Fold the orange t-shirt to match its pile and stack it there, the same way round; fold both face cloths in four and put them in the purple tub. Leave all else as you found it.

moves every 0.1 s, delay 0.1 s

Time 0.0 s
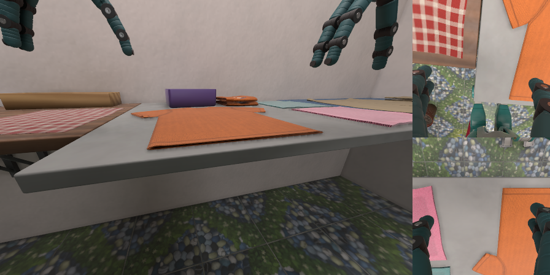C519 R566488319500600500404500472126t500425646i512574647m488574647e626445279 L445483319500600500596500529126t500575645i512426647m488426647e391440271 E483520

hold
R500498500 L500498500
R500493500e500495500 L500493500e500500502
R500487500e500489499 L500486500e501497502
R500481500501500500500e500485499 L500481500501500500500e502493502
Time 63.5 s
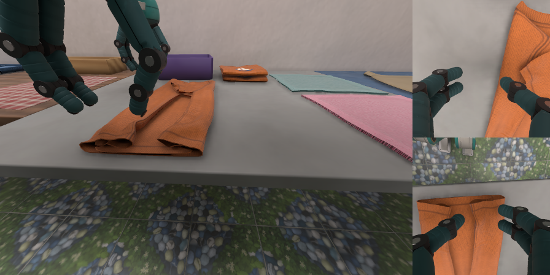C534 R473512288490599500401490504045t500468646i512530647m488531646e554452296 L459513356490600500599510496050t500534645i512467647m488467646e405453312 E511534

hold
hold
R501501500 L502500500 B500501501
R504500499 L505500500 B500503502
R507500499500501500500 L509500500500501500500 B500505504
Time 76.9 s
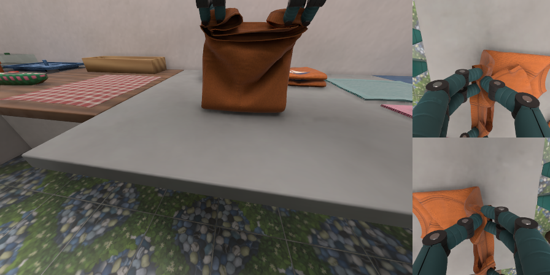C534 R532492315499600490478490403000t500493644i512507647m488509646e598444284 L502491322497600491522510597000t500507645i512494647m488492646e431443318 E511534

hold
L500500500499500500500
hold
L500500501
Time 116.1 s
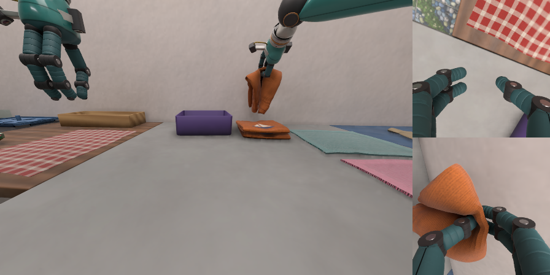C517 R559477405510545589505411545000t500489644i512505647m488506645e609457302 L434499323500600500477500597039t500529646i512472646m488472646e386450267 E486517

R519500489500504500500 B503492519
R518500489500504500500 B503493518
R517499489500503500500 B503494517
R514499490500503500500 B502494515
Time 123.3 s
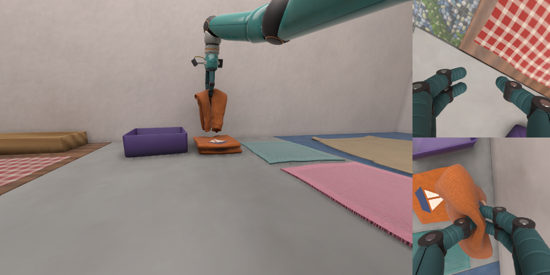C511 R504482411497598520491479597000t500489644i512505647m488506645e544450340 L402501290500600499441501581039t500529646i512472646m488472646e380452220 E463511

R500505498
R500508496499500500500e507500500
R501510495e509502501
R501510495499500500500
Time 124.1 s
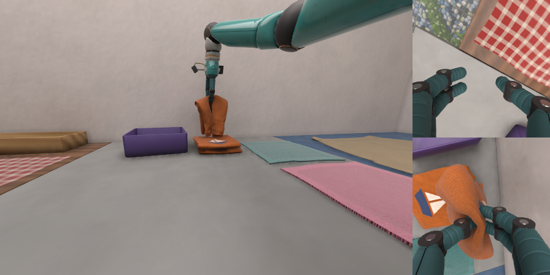C511 R505490408497598520492480598000t500489644i512505647m488506645e553454341 L402501290500600499441501581039t500529646i512472646m488472646e380452220 E463511

R502511490
R502512490
R502512489
R503511489
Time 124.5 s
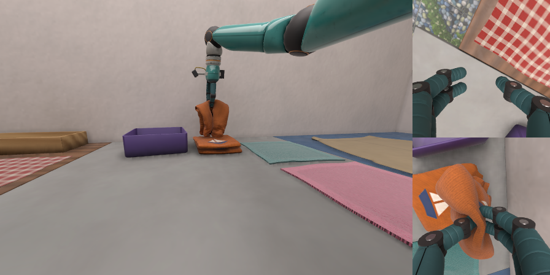C511 R506495403497598520492480598000t500489644i512505647m488506645e559457341 L402501290500600499441501581039t500529646i512472646m488472646e380452220 E463511

R502511489500500501500
R502511489501500501500
R502511489501500500500
R502511488501500500500
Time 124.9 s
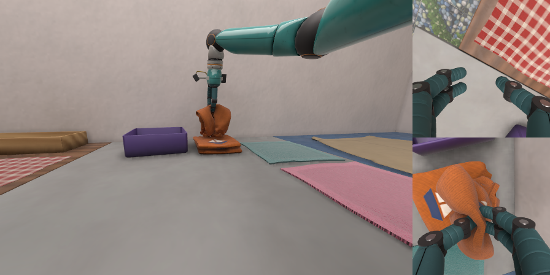C511 R507500399496598521492478597000t500489644i512505647m488506645e565459340 L402501290500600499441501581039t500529646i512472646m488472646e380452220 E463511

R503511488502500501500
R503511488502500501500
R503509488501500500500
R501506493
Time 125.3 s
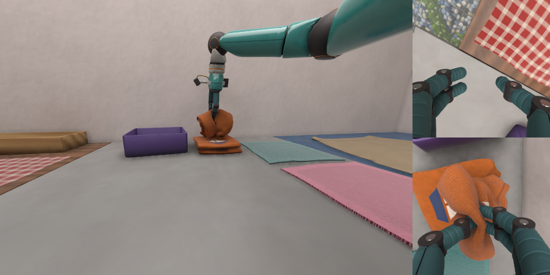C511 R508504393496597524492476597000t500489644i512505647m488506645e572460338 L402501290500600499441501581039t500529646i512472646m488472646e380452220 E463511

R500502498
R500500500500500500500
hold
hold
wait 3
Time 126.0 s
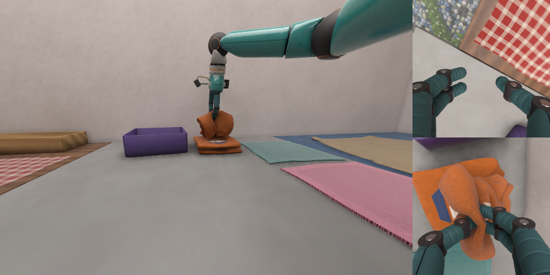C511 R508505392496597525492475597000t500489644i512505647m488506645e574460338 L402501290500600499441501581039t500529646i512472646m488472646e380452220 E463511

hold
R500503497501500500500
R501506494
R502507492502501501500
R502508491503501501500
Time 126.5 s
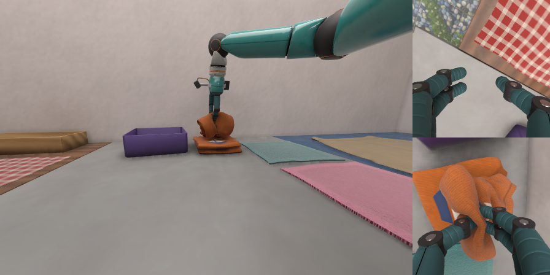C511 R508507390496597526492474596000t500489644i512505647m488506645e575460338 L402501290500600499441501581039t500529646i512472646m488472646e380452220 E463511

R503510488503500500500
R503511487504500500500
R503511487504500501500
R503511486504500501500
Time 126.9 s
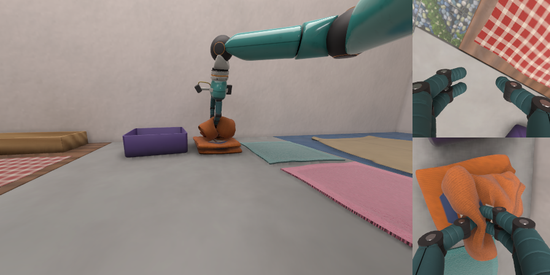C511 R509511385495595532493468594000t500489644i512505647m488506645e580460336 L402501290500600499441501581039t500529646i512472646m488472646e380452220 E463511

R503512485505500501500
R503512486505500501500
R503511487505500501500
R502509488505500501500
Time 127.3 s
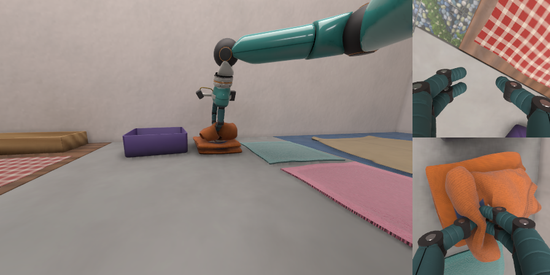C511 R511516379494592539493461592000t500489644i512505647m488506645e585459333 L402501290500600499441501581039t500529646i512472646m488472646e380452220 E463511

R502509488505500501500
R503508490504500501500
R502506492503500501500
R501504493503500500500
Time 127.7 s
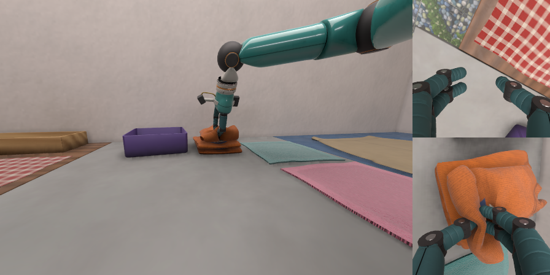C511 R512520375492589546494454588000t500489644i512505647m488506645e589459331 L402501290500600499441501581039t500529646i512472646m488472646e380452220 E463511

R501503496
hold
hold
hold
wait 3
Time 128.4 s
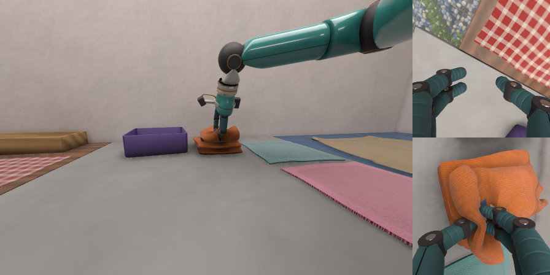C511 R512520374493588548494452587000t500489644i512505647m488506645e589459330 L402501290500600499441501581039t500529646i512472646m488472646e380452220 E463511

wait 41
R499498503498500500500 L504500501500501500500t500503500i500497500m500497500
R499494505497500500500 L507501502
R499492507496500499500e495496502 L510501503501502500500i500498500
R498491508496499499500 L512501503501503500500
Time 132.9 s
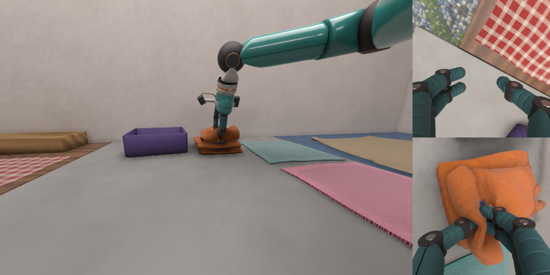C511 R512519375493589546494454589000t500489644i512505647m488506645e589459331 L404501290500600499442500581043t500531646i512470646m488470646e380452221 E463511

R497489509495499499500 L513501503500503500500
R498488509495499499500 L514501503500503501500
R498486510494499499500 L516501504501503501500
R498485510494499499500 L517502504501504500500
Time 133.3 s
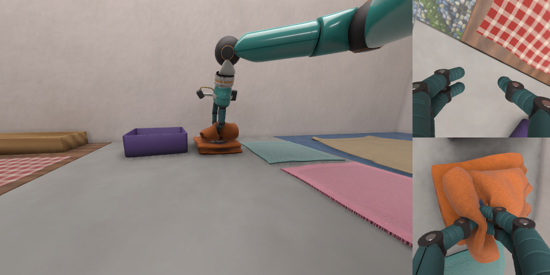C511 R511515378494592539492461592000t500489644i512505647m488506645e586458332 L410502291499600500446500584045t500531646i512470646m488470646e381452224 E463511

R497484511494499499500 L518502504501504500500
R498483510493499498500 L519502505501504500500
R498480510493500498500 L520501505501505500500
R497479510493500499500 L521501505501505500500
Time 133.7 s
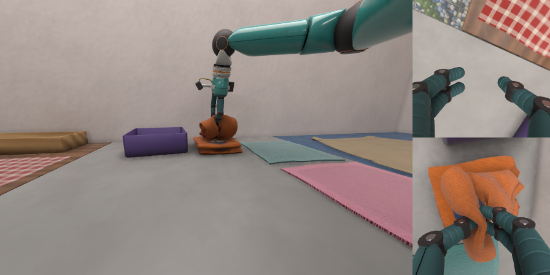C511 R510508382495596529489471595000t500489644i512505647m488506645e581458335 L418503293499600502451498587045t500531646i512470646m488470646e383452228 E463511

R497477511493500499500 L522502505501505500500
R498476510494500499500 L522502505501505500500
R498476509494500499500 L522502506501505501500
R498476507493501498500 L523502506501505501500
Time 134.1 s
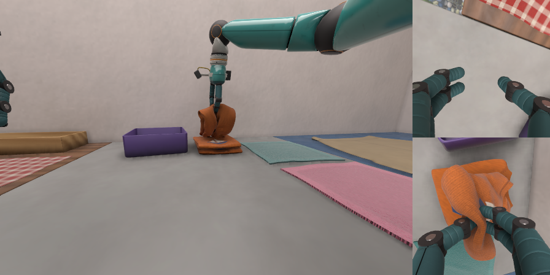C511 R509498386496598518489481598000t500489644i512505647m488506645e574457337 L427503296499600503458497591045t500531646i512470646m488470646e386453233 E463511

R498476503493501498500 L523502505501505500500
R498477498494500499500 L523502505501505500500
R500477491494500499500e491488499 L522502505501505500500
R502478485494500499500e496485498 L522502506501505500500e511498514
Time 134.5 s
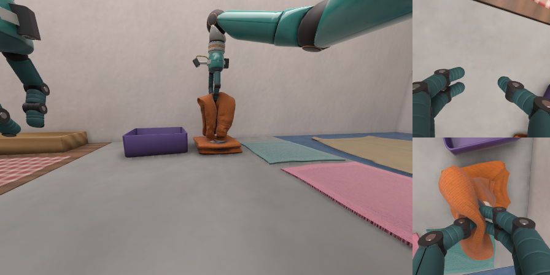C511 R508487388498600508489492599000t500489644i512505647m488506645e565454339 L437504298498600505465495594045t500531646i512470646m488470646e390453239 E463511

R502483481495500499500e502487496 L522502505502504500500e512496511
R502490479496500499500e507489496 L522501505502504500500e510498512
R502497478e510491496 L520502505501505501500
R501499478498500500500e513495495 L519502505501504501500
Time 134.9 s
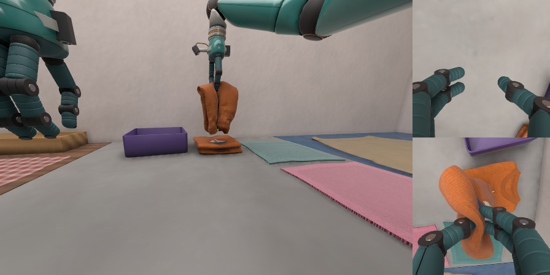C511 R509480381500600501488499599000t500489644i512505647m488506645e566449338 L446505300498600507471493595045t500531646i512470646m488470646e395452245 E463511

R502501478e513499496 L518502504501504500500
R502501478e513500496 L517501504501504500500
R502502478e512499496 L516501504501504500500
R502503479 L515502503500503500500
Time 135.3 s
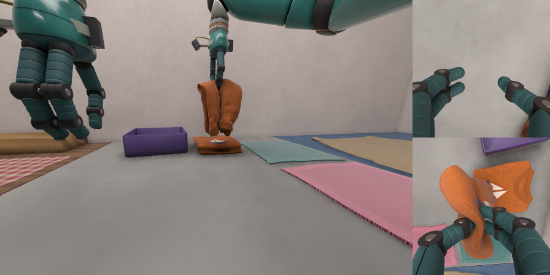C511 R510480370500600500488500599000t500489644i512505647m488506645e572447336 L455506303498600509478491597045t500531646i512470646m488470646e400452250 E463511

R502503480 L513502503500503500500
R502503482 L511501503
R502503484 L510501503501502500500
R501503486 L509500502501502500500
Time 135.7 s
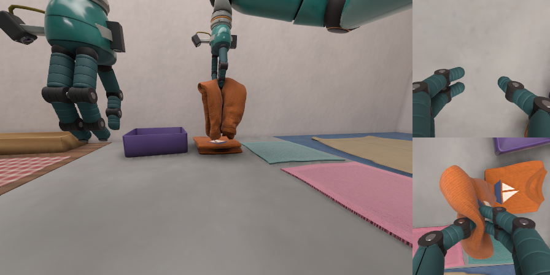C511 R511481361500600500488500599000t500489644i512505647m488506645e577447334 L461506304498600509482491598045t500531646i512470646m488470646e404452253 E463511

R500502492 L505500501
hold
hold
hold
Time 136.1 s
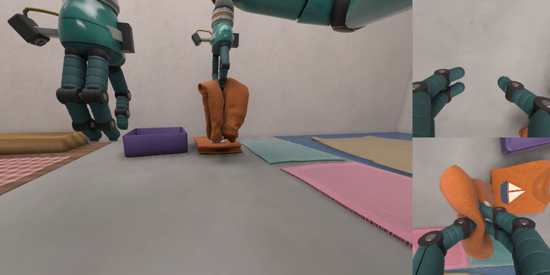C511 R511482357500600500488500599000t500489644i512505647m488506645e578447333 L463507305499599510484490598045t500531646i512470646m488470646e405452255 E463511

hold
hold
hold
hold
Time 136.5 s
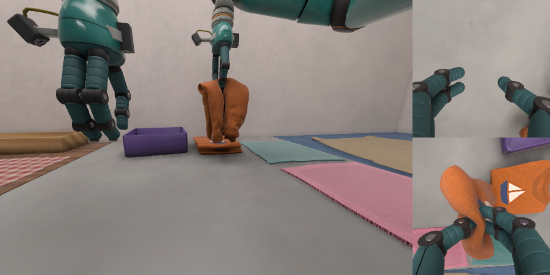C511 R511482357500600500488501599000t500489644i512505647m488506645e578447333 L463507305499599510484490598045t500531646i512470646m488470646e405452255 E463511

R499500500 L499500499
R497500499 L498500499 B500499498
R495499499500499500500 L496500498 B500499496
R492499499 L494500497500499500500 B499498494
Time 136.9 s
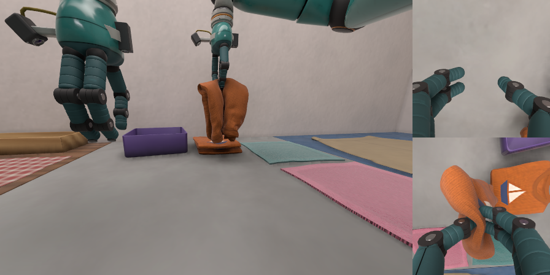C511 R510482357500600499488501599000t500489644i512505647m488506645e578447334 L463507304499599510484490598045t500531646i512470646m488470646e405452254 E463511

R489500499500499500500 L492500496500498500500 B499497493
R487500498500498500500 L491500495500498500500 B499496491
R486500498500498500500 L490500494500498500500 B499496489
R483500497500498500500 L488500493500497500500 B499495488
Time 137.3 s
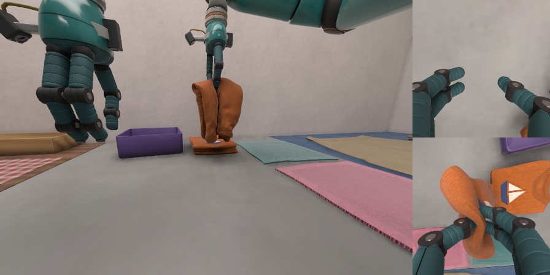C511 R506482356500600500486500599000t500489644i512505647m488506645e574447335 L460506303498599510482490598045t500531646i512470646m488470646e402452252 E463511

R480500496500497500500 L485500492500497500500 B499495487
R479500496500497500500 L484500491500497500500 B499494485
R477500495500497501500 L483500490500497500500 B499493483
R476500494500496501500e478497504 L483500489499496500500 B499493482
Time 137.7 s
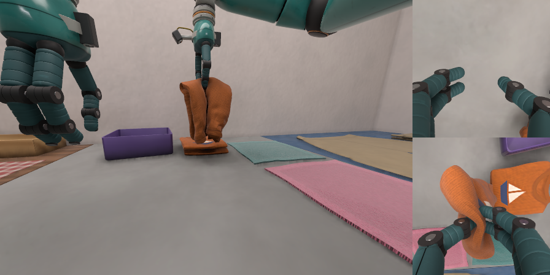C511 R497482355500600500482500598000t500489645i512505647m488506645e567448338 L453507299498599510477490597045t500531646i512470646m488470646e397453247 E463511

R474500494500496500500e477496503 L482500488499496500500 B498493481
R472500493500496500500 L480500487500496500500 B498492480
R470500491500496500500 L480500486500496500500 B498492479
R470500492500496500500 L480500486500496500500 B498492478
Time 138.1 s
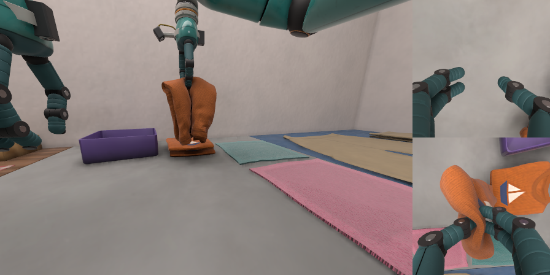C511 R486482352500600500476500597000t500489645i512505647m488506645e557447339 L445507294497600510472490595045t500531646i512470646m488470646e391453240 E463511

R469500491500495500500 L479500485500495500500 B498491477
R469499489500495500500 L479500483500495500500 B498491477
R469499489500495501500 L479500483500495501500 B498491477
R469500488500495501500 L479500483500495500500 B498491476
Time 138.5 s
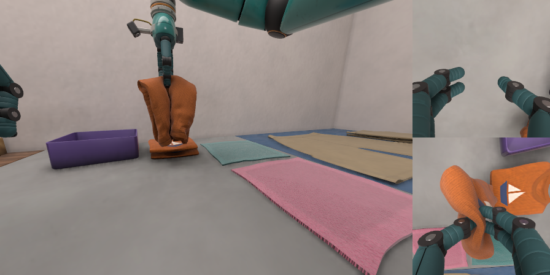C511 R472482348500600500469500595000t500489645i512505647m488506645e543447340 L436507287497599510465490593045t500531646i512470646m488470646e384453230 E463511

R469500488500495500500 L479500482499495500500e488497474 B498491476
R469500487500496500500 L479500481499496500500e490497473 B498491476
R470500487500496500500 L480500482500496500500e491496472 B498491477
R470500486500495500500 L481500481500495500500e492499473 B498491477
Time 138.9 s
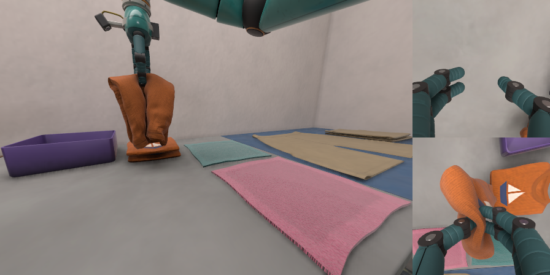C511 R458482342500600500462500593000t500489644i512505647m488506645e530447338 L427507279496600509458490590045t500531646i512470646m488470646e379452219 E463511

R471499486500495500500 L481499481500495500500e494499474 B498491477
R472500486500496500500 L482500482500496500500 B498491477
R473499486500496501500 L483500483500496500500 B498491478
R475501486500496501500e476495488 L484500483500496500500 B499492480
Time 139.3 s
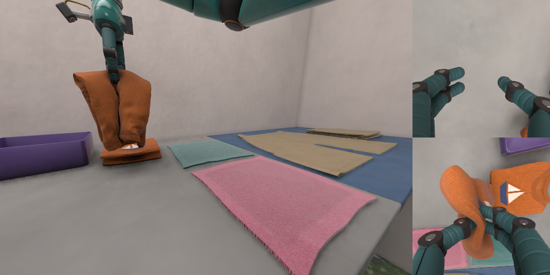C511 R445482336500600500456500590000t500489644i512505647m488506645e517446333 L418506271495599509452490587045t500531646i512470646m488470646e376452207 E463511

R476500487500496500500 L485500483500496500500 B499493481
R477499487500496500500 L486500483500496500500 B498493482
R479499487500497500500 L487500484500496500500 B498493482
R482499488500497500500 L489500486499497500500 B499494484
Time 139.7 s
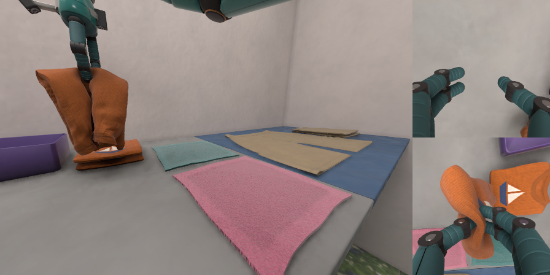C511 R435482330500600499450501587000t500489644i512505647m488506645e507445328 L412507263495599509447490584045t500531646i512470646m488470646e375451196 E463511

R483500489500497500500 L490500487499497500500 B499494485
R484501490500497500500 L490500488500497500500 B499495487
R487500491 L492500490 B499496489
R489499492500498500500 L493500491500498500500 B499496490
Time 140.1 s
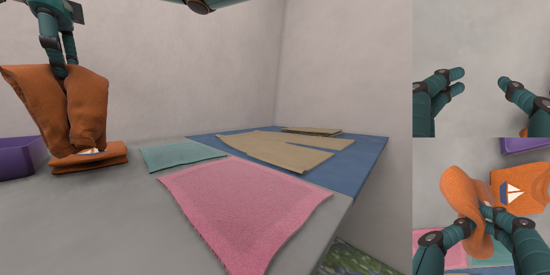C511 R427482325500600499446501584000t500489644i512505647m488506645e499445322 L407506257495600508443490581045t500531646i512470646m488470646e375451187 E463511

R490499494 L494500492 B499496492
R492500495500499500500 L496500494500499500500 B500497494
R495500496 L497500496500499500500 B500499495
R497500498 B500499497
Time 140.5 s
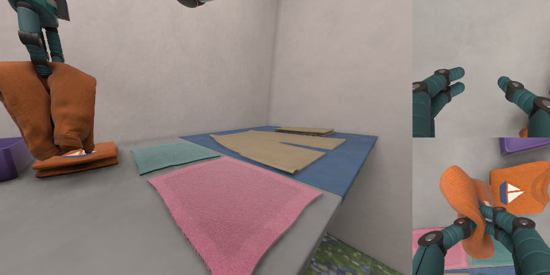C511 R422482322500600499444501583000t500489644i512505647m488506645e494445318 L404506254494600508441490580045t500531646i512470646m488470646e375450182 E463511

R498500499 L499500499
R500500500500499500500
hold
hold
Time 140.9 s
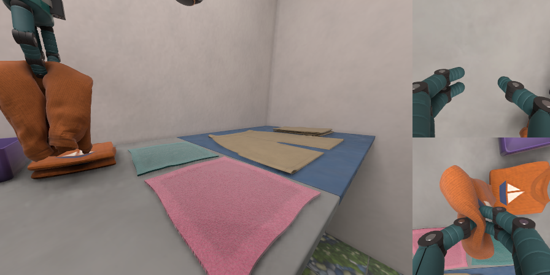C511 R422482322500600499444501583000t500489644i512505647m488506645e493445317 L404506253494600508441490580045t500531646i512470646m488470646e376450181 E463511

hold
E509501
E533503
E565505
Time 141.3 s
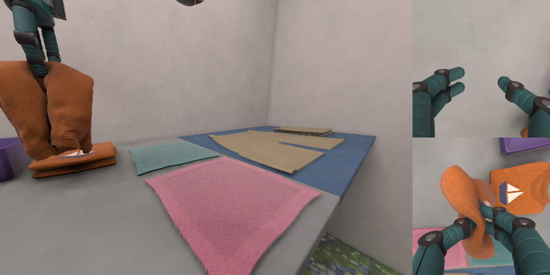C511 R422482322500600500444501583000t500489644i512505647m488506645e494445317 L404506254494600508441490580045t500531646i512470646m488470646e375450182 E463512

E595507
E610508
E607508
E584506
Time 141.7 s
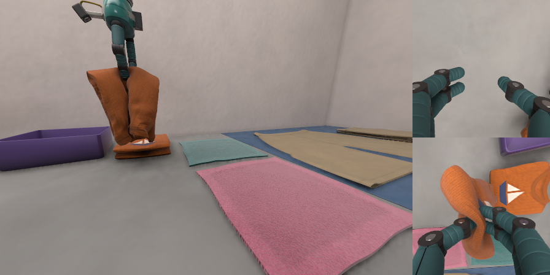C513 R459482343500600499475501597000t500489644i512505647m488506645e525444314 L418506285497600509472490595045t500531646i512470646m488470646e367450227 E483513

E551504
hold
hold
hold
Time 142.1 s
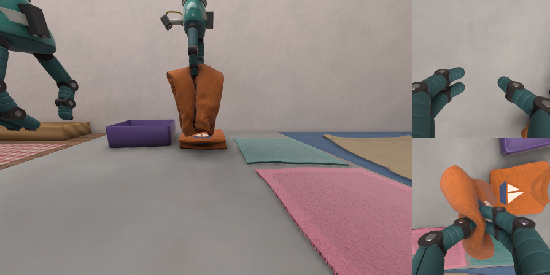C514 R493481350500600499504501600000t500489644i512505647m488506645e548444303 L438505305500600510500490600045t500531646i512470646m488470646e372449265 E500514

hold
hold
hold
hold
R500503496
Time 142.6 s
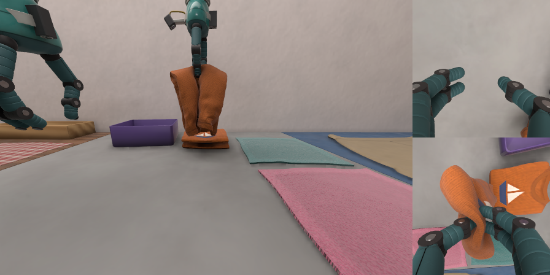C514 R494481350500600499505501600000t500489644i512505647m488506645e549444303 L439505306500600510501490600045t500531646i512470646m488470646e373449266 E500514

R500506491
R501509489
R501511488
R500514488
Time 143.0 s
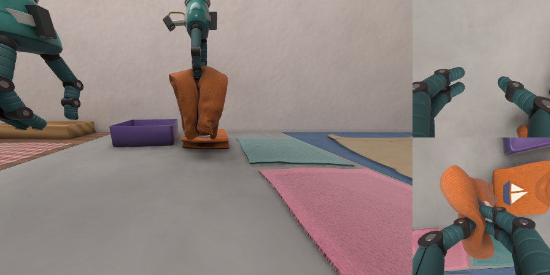C514 R495483347500600500505500600000t500489645i512505647m488506645e553445303 L439505306500600510501490600045t500531646i512470646m488470646e373449266 E500514

R500516489
R501519490
R501523491
R500525490500501500500
